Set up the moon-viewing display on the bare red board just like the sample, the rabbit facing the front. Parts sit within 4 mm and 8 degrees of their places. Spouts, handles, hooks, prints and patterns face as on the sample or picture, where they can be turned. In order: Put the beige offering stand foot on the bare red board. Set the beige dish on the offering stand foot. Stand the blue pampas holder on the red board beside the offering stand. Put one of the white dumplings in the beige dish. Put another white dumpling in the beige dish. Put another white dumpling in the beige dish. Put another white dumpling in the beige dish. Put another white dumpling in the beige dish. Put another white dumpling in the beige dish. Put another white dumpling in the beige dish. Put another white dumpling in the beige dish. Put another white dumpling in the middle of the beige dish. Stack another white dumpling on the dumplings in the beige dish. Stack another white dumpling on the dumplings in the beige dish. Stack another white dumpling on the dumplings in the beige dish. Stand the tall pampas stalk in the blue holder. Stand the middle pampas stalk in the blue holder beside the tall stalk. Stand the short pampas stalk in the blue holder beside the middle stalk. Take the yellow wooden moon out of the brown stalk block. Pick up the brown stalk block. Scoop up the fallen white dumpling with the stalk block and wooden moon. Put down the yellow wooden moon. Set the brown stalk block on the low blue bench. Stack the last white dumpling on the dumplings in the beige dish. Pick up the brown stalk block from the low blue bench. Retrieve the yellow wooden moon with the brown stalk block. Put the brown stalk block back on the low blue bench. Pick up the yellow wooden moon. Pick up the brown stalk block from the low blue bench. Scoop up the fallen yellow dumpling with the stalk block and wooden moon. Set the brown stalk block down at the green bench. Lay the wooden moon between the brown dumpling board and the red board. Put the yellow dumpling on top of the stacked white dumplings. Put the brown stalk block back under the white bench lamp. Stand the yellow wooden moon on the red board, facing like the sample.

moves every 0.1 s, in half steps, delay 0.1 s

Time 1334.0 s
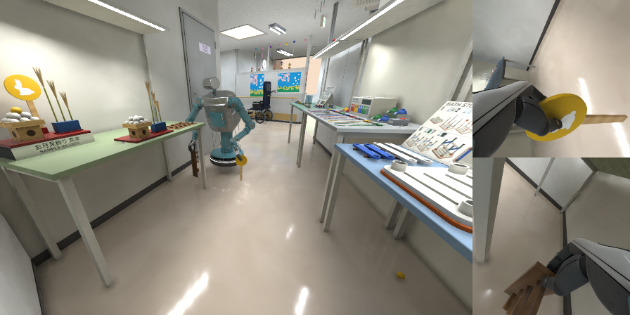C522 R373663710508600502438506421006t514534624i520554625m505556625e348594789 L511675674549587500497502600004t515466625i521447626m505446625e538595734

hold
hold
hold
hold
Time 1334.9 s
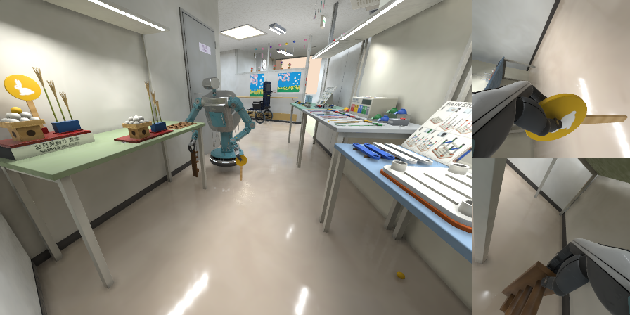C522 R373663710506600501439505421006t514534624i520555625m505556626e348593790 L511675674549587500497502600004t515466625i521447626m505446625e538595734

hold
hold
R500498498m500490495e522514513
Re545526529
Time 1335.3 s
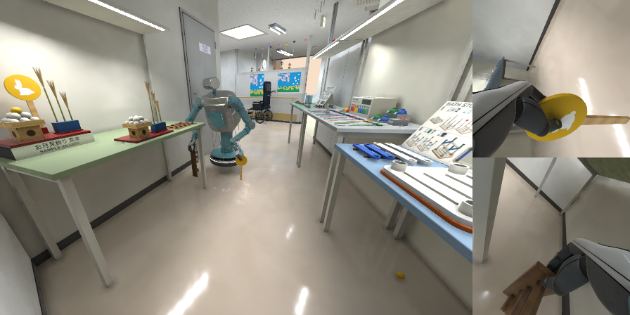C522 R373663710506600501439505421006t514534624i520554625m504556625e348593790 L511675674549587500497502600004t515465624i521447626m504445626e538595734

Re562530535
Rm501492495e569526534
Re574526529
Re578524526
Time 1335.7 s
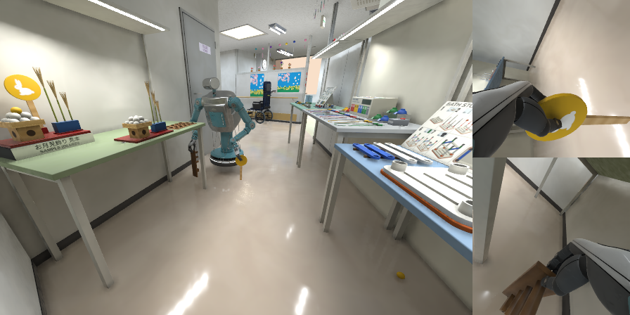C522 R373663709507600502439505421006t514534624i520555625m502556625e360599796 L511675674549587500497502600004t515465624i521447626m504445626e539595734

Re584522521
Re589518514
Re590514508
Re592510500
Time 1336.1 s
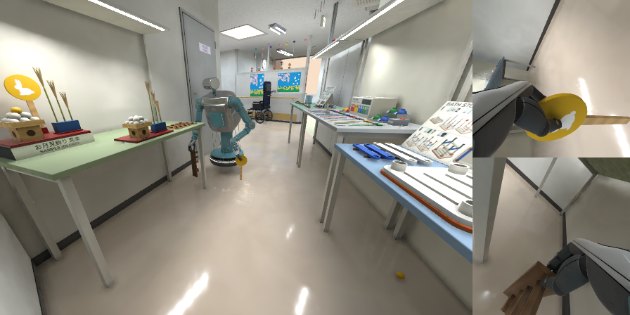C522 R373663709507600502439505421006t514534624i520555626m502556625e377604801 L511675674548587500497502600004t515465624i521447626m504445626e539595734

R500500500e576506497
Re542502496
R500498500
hold
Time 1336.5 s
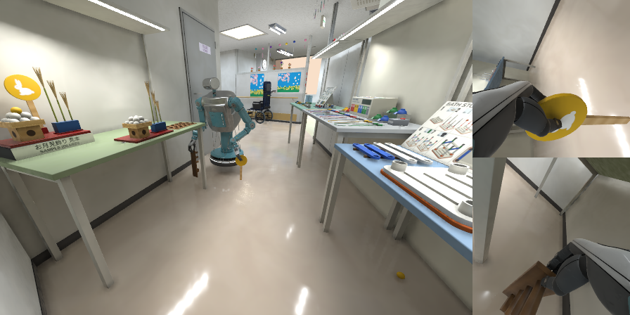C522 R373663710507600501439505421006t514534624i520555626m502556625e392605801 L511675674548587500497502600004t515465624i521447626m504445626e539595734

Rt505529487
hold
B499504504
B496512514
